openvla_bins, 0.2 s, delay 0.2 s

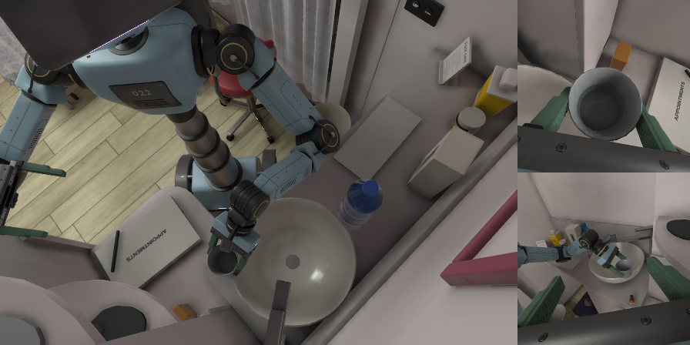R -406 58 654, 98 16 15, -11 94 -32, 110. L -88 224 867, -32 78 53, -80 -53 29, 77. Camera 1134, -12 -33 -94

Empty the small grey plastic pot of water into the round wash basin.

128 128 128 128 128 128 255 149 123 128 133 120 125 171
